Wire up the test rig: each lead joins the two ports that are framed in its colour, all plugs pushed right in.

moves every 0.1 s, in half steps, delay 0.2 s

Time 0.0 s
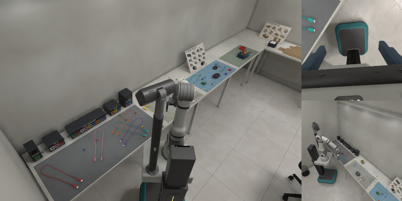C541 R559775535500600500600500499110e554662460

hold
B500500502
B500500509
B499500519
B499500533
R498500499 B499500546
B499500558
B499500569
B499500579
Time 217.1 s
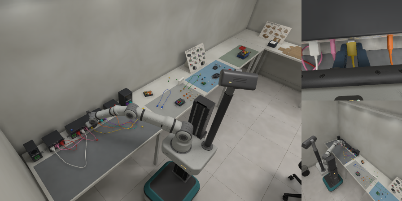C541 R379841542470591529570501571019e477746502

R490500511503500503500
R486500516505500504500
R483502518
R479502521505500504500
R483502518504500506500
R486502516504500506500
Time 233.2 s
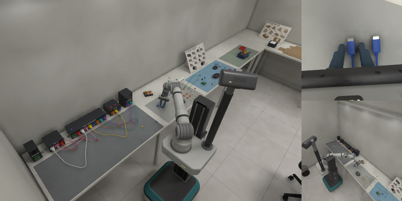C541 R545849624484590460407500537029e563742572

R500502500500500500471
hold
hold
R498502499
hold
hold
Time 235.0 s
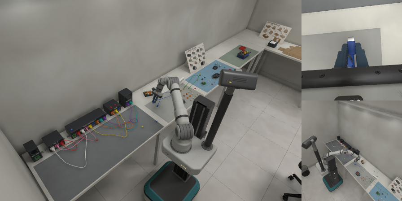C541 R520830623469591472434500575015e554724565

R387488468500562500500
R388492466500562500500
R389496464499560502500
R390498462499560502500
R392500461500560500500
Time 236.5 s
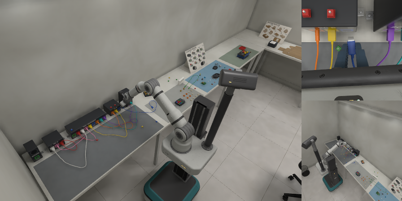C541 R444832599469591528566500575015e510714536

R498526504
hold
hold
hold
hold
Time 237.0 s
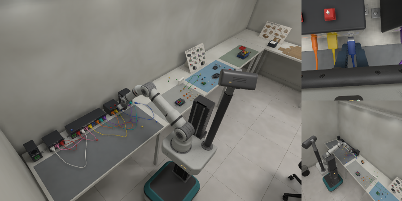C541 R440841599470591530571500571015e505721537

R499500502
R497502503
R496502505
R493502506
R493500506
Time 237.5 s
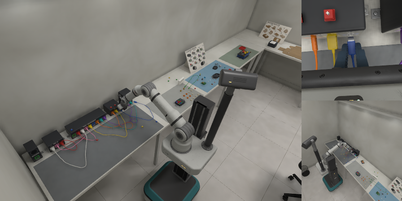C541 R440841600470591530571500571015e505722538

R493500506
R492498507
R491500509501498503500
hold
hold
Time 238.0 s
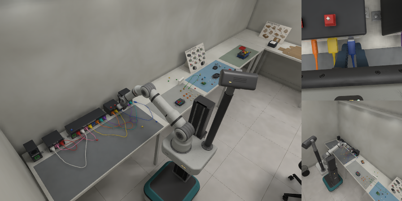C541 R438841601470591529570500571015e505724538

hold
R489500510
R484500515503500503500
R481502518505500504500
R479502521506500505500
hold
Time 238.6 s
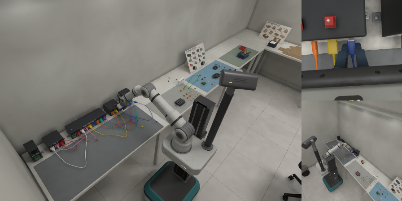C541 R438841601470591529570500571015e504725539

R484502515
R489500510501500503500
R495500506
R496500505502500501500
R496500505502500501500
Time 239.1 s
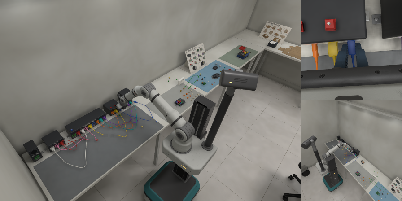C541 R437841602470591529570500571015e504725539

hold
hold
R499498502
R500498500500500500510
R500498500500500500509
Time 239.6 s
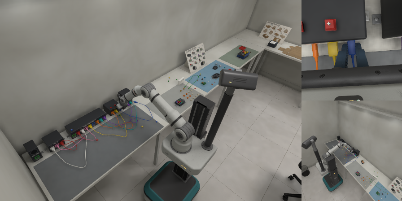C541 R437841602470591530570500571015e504725538

hold
hold
R501496498
R504478495
R511458494
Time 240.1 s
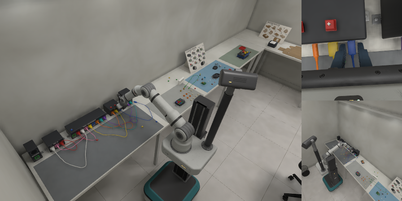C541 R437841602470591530570500571024e505724538

R534446494
R561450497500498500506
R586468505
R601486509500496500509
R605500520498492499500
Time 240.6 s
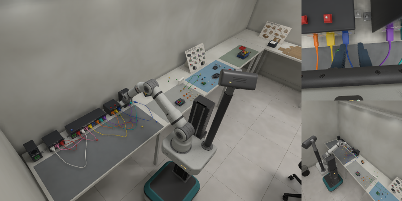C541 R449830601469590530570500572024e512711537

R604504533498490499500
R592508554501484498500
R577508571501476498503
R559508587500470500500
R549508595500468500500
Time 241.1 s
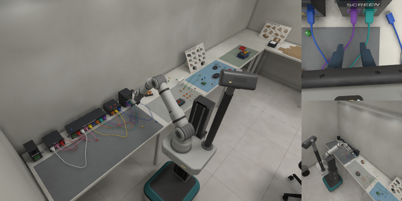C541 R473831612466591526561500580036e527708545

R536508598500468500500
R525506593501468498500
R516506576500474500500
R510504555500482500500
R504500528
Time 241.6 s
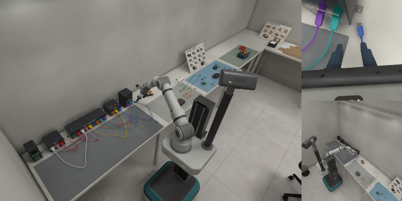C541 R482832635461591515537501593036e535723559

hold
R500500500502500501500
hold
hold
R489516504500500500497
